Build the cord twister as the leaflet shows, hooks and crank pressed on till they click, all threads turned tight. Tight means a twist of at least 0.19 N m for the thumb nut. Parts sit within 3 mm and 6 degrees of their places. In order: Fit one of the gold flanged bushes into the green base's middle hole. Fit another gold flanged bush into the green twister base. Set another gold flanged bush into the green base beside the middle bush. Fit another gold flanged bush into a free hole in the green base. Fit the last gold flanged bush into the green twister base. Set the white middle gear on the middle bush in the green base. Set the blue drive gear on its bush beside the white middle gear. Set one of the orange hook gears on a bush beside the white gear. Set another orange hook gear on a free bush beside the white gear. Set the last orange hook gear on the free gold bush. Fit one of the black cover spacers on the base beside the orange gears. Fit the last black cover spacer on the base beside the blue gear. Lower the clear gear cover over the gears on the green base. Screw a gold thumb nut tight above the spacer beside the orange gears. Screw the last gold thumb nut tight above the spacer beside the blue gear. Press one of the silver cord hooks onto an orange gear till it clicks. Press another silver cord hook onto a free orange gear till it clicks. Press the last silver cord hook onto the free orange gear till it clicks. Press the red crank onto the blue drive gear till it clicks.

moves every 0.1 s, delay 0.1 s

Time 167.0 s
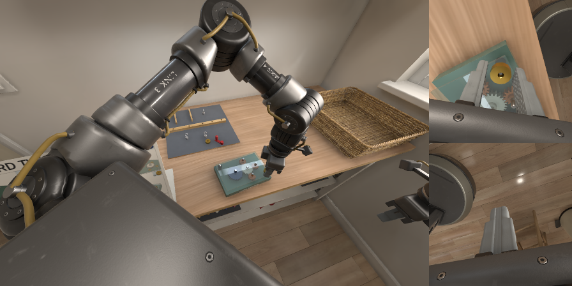C549 R619611279500600501598499518000e642517227 L552624323500600500487500401033e503523344 E533549

L500500500500440500500
L499500500500440500500e499510504
L499500499500440501500
L500499499500440500500
L500500500500440500500
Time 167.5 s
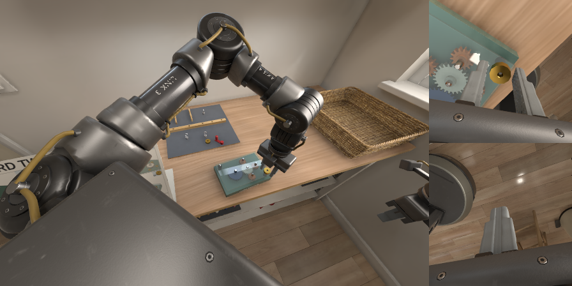C549 R619611279500600501598499518000e642517227 L552624323500600500580500441033e502529347 E533549

L500500501500440500500
L500500501500440501500e501503500
L500500500500440500500e501495498
L500500499501440500500
L499500499500440500500e501498499
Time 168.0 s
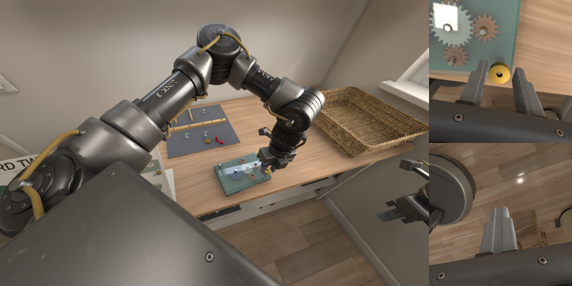C549 R619611279500600500598499518000e642517227 L552624323500600500595500531033e502531348 E533549

L499500500500440500500
L500499501500441500500e500504501
L500501500500450500500e501500499
L500500500500463500500e501493497
L500499500500477500500
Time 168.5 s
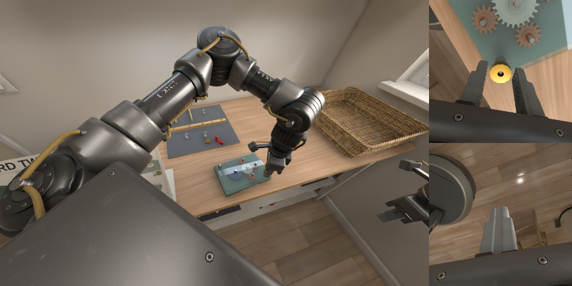C549 R619611279500600500598499518000e642517227 L552624323500600500524500597033e502531348 E533549

L500499499500488500480
L500500500500495500500
hold
hold
L499501500499501500500
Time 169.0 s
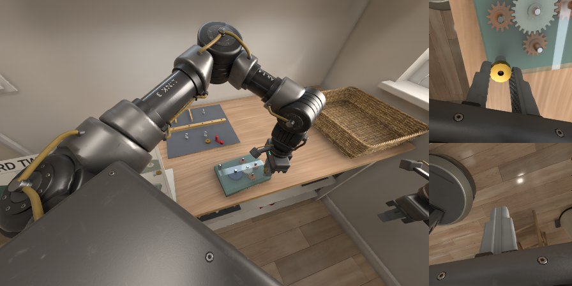C549 R619611279500600501598499518000e642517227 L552624323500600501501499600024e502530348 E533549

L499501500499513500500
L499501500500529500500
L499501500500544500500e502491496
L499501500500553500500
L500501500500558500500
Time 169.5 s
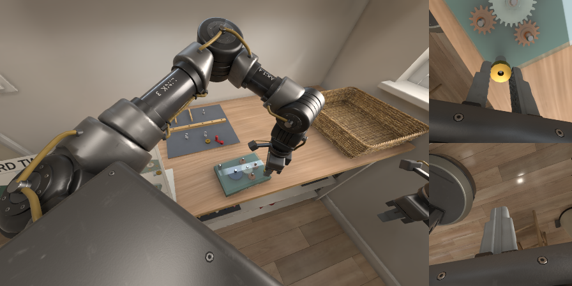C549 R619611279500600501598499518000e642517227 L552624323500600500544500590024e502529347 E533549

L500501500500559500500e503487493
L500501501500559500500
L500501501500559500500
L500501501500558500500
L500501501500558500500
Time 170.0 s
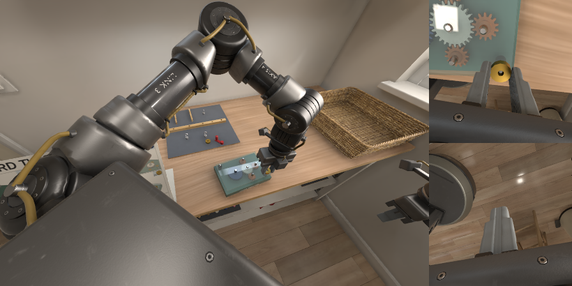C549 R619611279500600501598499518000e642517228 L552624323500600500600500498024e504522344 E533549

L501501501500558500500e505488491
L501501501501559500500
L501501501501559500500
L501501501500559500500
L501501501500558500500e505489489
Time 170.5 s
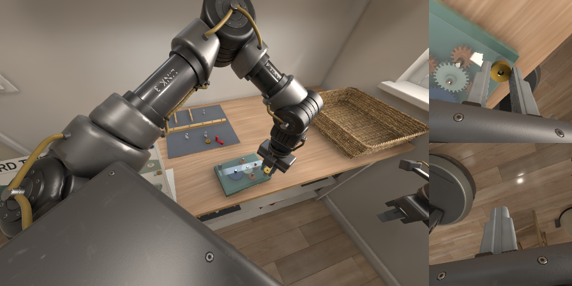C549 R619611279501600501598499518000e642517227 L552624323500600500550500413024e505517340 E533549

L502501500500558500500e503494494
L502501500500559499500
L502501500500559499500e501499499
L502501500500555500500e500502501
L502501499500550500500
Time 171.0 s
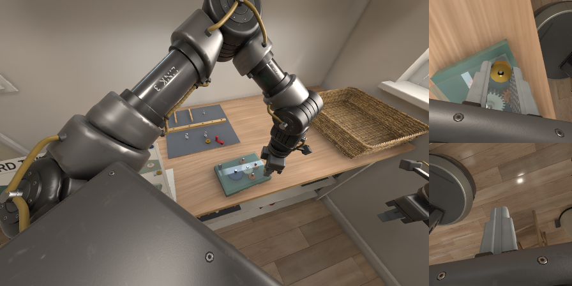C549 R619611279501600501598499518000e642517227 L552624323500600500461500408024e506514338 E533549

L502501499500544500500e501501500
L501501499499539500500e500503502
L501501499499531500500
L501501499499524500500
L501501500500516499500
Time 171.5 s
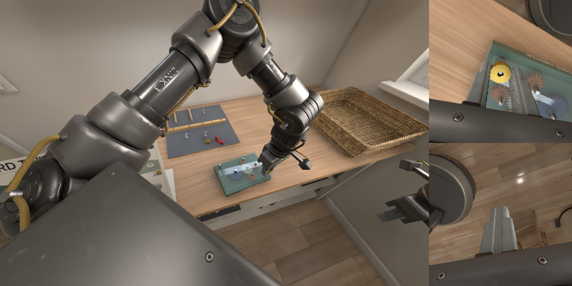C549 R619611279500600501598499518000e642517227 L552624323499600500413499451025e506515338 E533549

L500501500500510499500
L500501500500505500500
hold
hold
L500500500500500500500
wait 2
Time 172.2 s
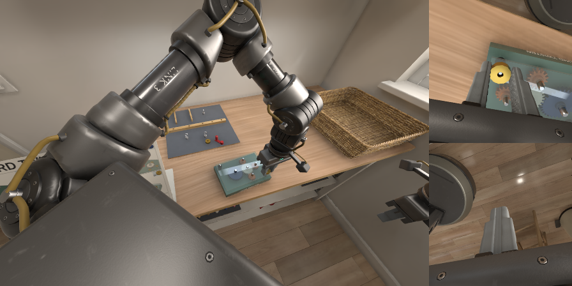C549 R619611279500600500598499518000e642517227 L552624323500600500407500462024e506514338 E533549

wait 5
L500500500500500500510
L500500500500500500509
hold
hold
hold
hold
L500492500500501500505
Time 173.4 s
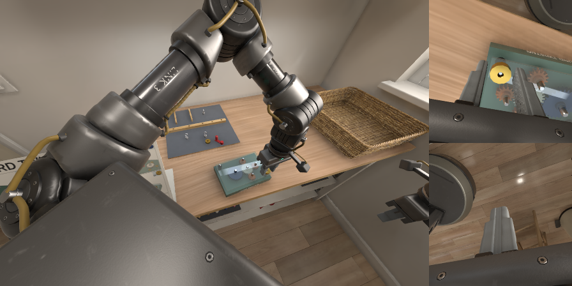C549 R619611279500600500598499518000e642517227 L552624323500600500407500462033e506514338 E533549

L499481501500500500500
L495466505500495500500
L488460509500487500500
L476470518500474500500
L466487527500462500500
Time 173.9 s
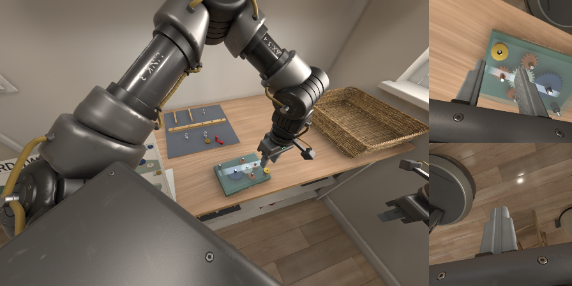C549 R619611279500600501598500518000e642517228 L547610327500600500416500446038e496505340 E533549

L461498532500456500500e460500524
L460501532500456500500e460502522
L460500532500455501500e459503520
L460500531500455501500e455510523
L460500531500455500500e453515523
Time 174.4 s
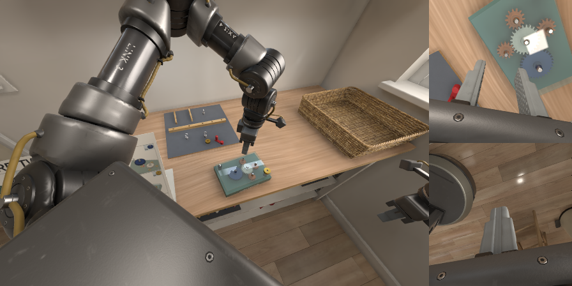C549 R619611279500600501598500518000e642517227 L527609343500600500479500402038e475506351 E533549

L460501531500456500500
L460500533500456500500
L461500532500456501500e456513512
L461499531500456501500e456517511
L462500530501456500500e458515507
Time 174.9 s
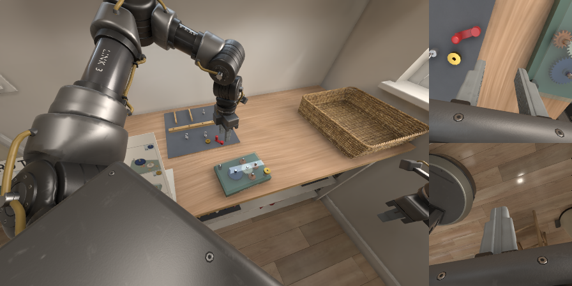C549 R619611279500600501598499518000e642517227 L507609359500600499554499416038e451514359 E533549

L462503530501457500500e462511503
L465507527500462501500
L476518519500473501500
L488530510500486500500
L496531504
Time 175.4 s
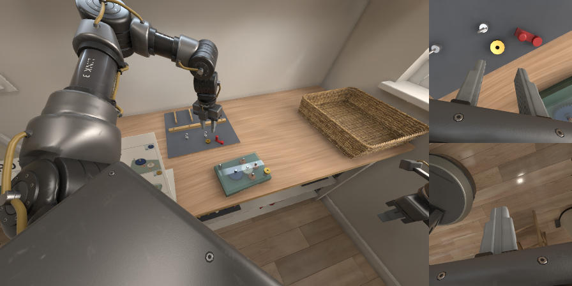C549 R619611279501600501598499518000e642517227 L493614370500600500590500457038e438519360 E533549

L500525501501499500500
L501513500
hold
hold
hold
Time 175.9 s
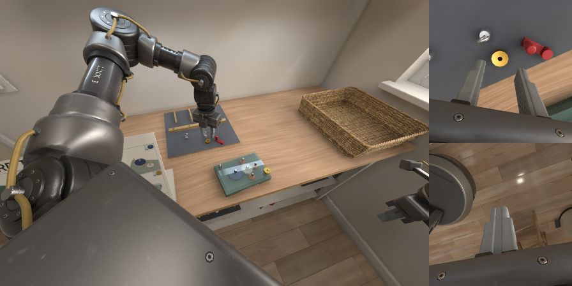C549 R619611279500600501598499518000e642517227 L493623371500600500591500459038e438526363 E533549

hold
L499506500500501500500
L499513499500502500500e499516504
L499520499499502500500
L499523500499502500500
L499521501
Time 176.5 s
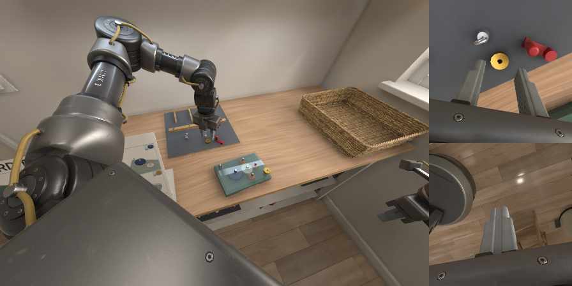C549 R619611279500600501598499518000e642517227 L492629371500600500590500457038e439532364 E533549

L500516500
L501509499
hold
hold
L499500500501500500475
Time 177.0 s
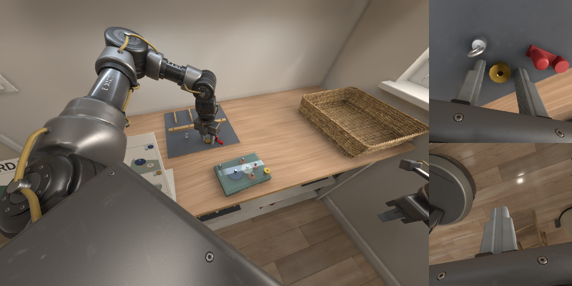C549 R619611279500600501598499518000e642517227 L492635371500600499590500456038e440535365 E533549

hold
hold
L500499500
hold
hold
hold
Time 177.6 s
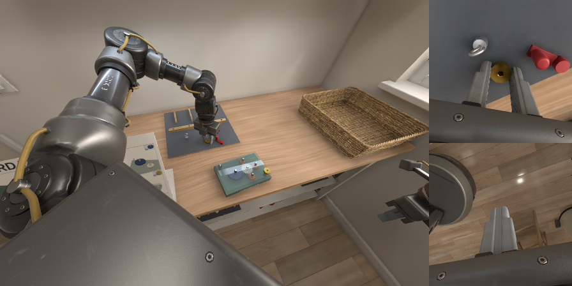C549 R619611279500600500598499518000e642517227 L492635371500600500590500456024e439535365 E533549

hold
L500491500
L500480499500499500500
L502466495500493500500
L504459489499485500500
L507468481500473500500
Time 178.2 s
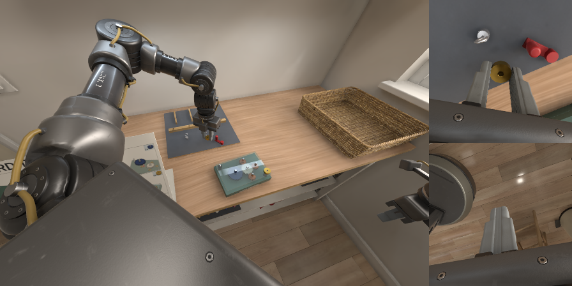C549 R619611279500600500598499518000e642517227 L493625369500600500592500462024e438531364 E533549

L509485474500462500500e507490498
L510497471499456500500e512496500
L511500471499454500500
L511500470499454500500
L510500469500454500500
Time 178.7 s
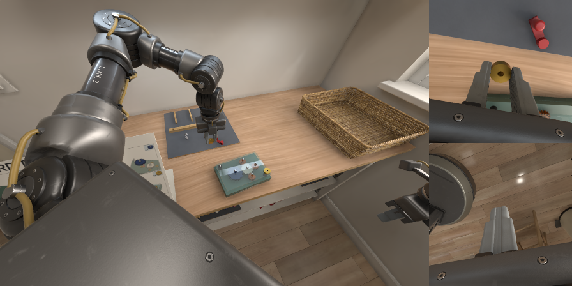C549 R619611279500600500598499518000e642517227 L497619356500600500595500530024e441527363 E533549

L510500469500454500500e519498500
L510500470500455500500e522497499
L511500471499455500500e522497499
L511500470499454500500
L510500471499455500500
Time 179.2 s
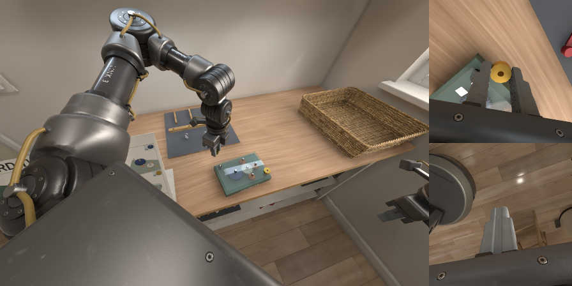C549 R619611279500600500598499518000e642517227 L503619341500600500545500589024e451526363 E533549

L509500473500459500500
L506503480500469500500
L504504487500480500500
L502503494499490500500
hold
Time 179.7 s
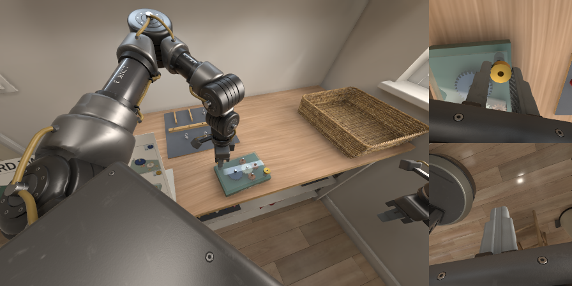C549 R619611279500600500598499518000e642517227 L506620330500600500491500600024e462526363 E533549

hold
hold
L500503499
L500507499
L500509500
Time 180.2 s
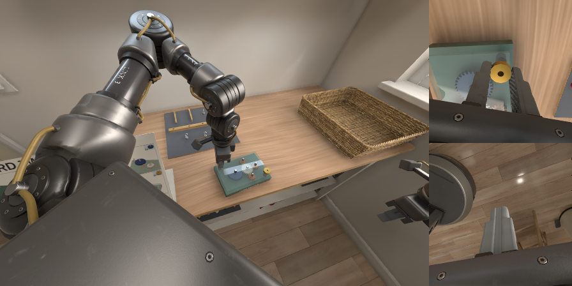C549 R619611279500600501598499518000e642517227 L507622330500600500490500600024e462528363 E533549

L500508500e502503501
hold
hold
hold
L500501499500520499500
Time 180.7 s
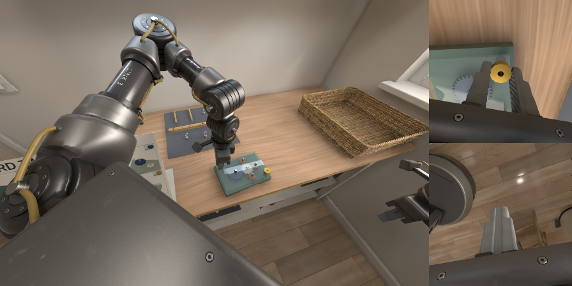C549 R619611279500600500598499518000e642517227 L507624330500600500490500600024e463528363 E533549

L500501499500540499500
L500501499500553500500
L500501500500557500500e500499500
L500501500500560500500
L500501500500559500500
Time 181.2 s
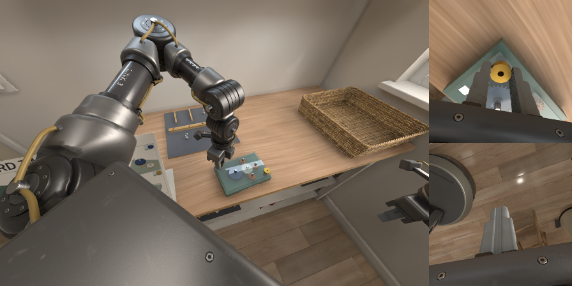C549 R619611279500600501598499518000e642517227 L507624330500600500561500579024e462529363 E533549

L500501500500559500500
L500501500500559500500e501501500
L500501500500560500500
L501501501500560500500
L501501501500560500500e501502500
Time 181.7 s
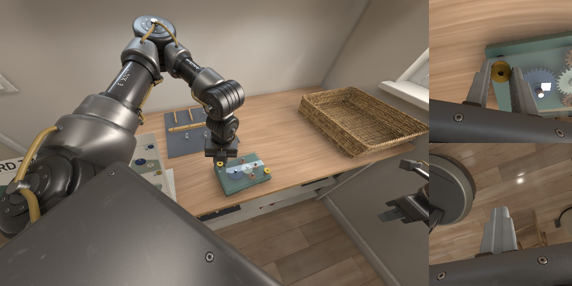C549 R619611279500600501598499518000e642517227 L506624330500600500597500477024e462530364 E533549

L501501501500559500500
L501501500500560500500e501499500
L502501500500560500500
L502501500500560500500
L502501500500559500500e502502500
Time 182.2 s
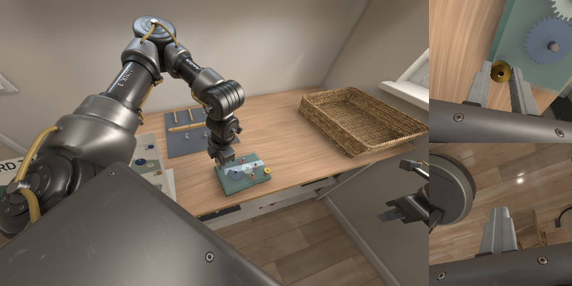C549 R619611279501600501598499518000e642517227 L506624330499600500539500408024e463529363 E533549

L502501500499560500500
L502501499499559500500e499500501
L502501499499560499500
L502501499499559499500
L502501499499559500500e501501500
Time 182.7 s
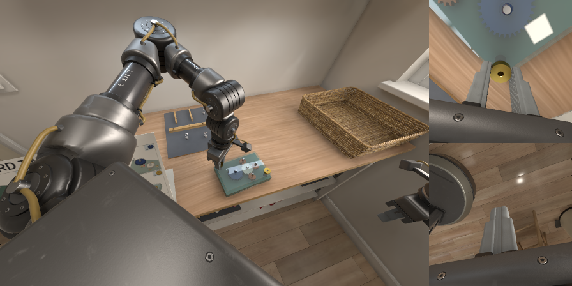C549 R619611279501600500598499518000e642517227 L506624330499600500440500420024e463530363 E533549

L502501499500560500500
L502501498499560500500
L501501498499560500500e500501500
L501501498499559500500
L501501498499556500500
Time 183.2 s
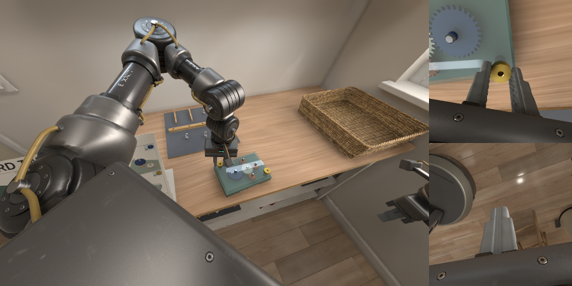C549 R619611279501600500598499518000e642517227 L506624330500600501401500511024e463530363 E533549

L501501498499537500500
hold
hold
hold
L500500500500500500500
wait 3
L500500500500500500510
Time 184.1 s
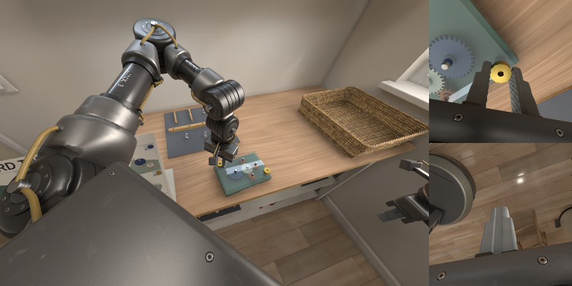C549 R619611279500600500598499518000e642517227 L506624331500600501414500551024e462531364 E533549

L500500500500500500509
hold
hold
L500500499500493500500
L500500499500475500500
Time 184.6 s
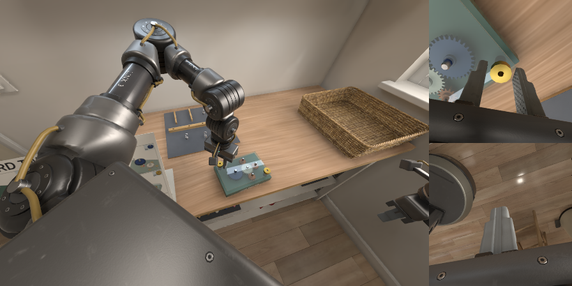C549 R619611279500600500598499518000e642517227 L506624331500600501413500548033e462531364 E533549

L500501499500458500500
L500501499500447500500e501499500
L500500499500441500500
L500499500500439500500
L500500500500439500500e500500500
